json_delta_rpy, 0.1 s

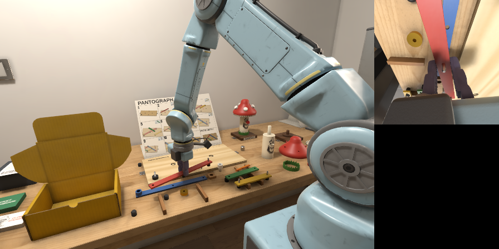R 211 -401 60, 0 0 -100, 28 -96 0, 21. Base. Camera 377 144 403, -30 -91 -29, -94 33 -5

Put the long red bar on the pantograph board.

{"arm": {"position": {"x": 0.3, "y": -23.0, "z": 1.2}, "rotation": {"roll": 0.0, "pitch": -0.4, "yaw": 3.6}, "grip": 0.00}}
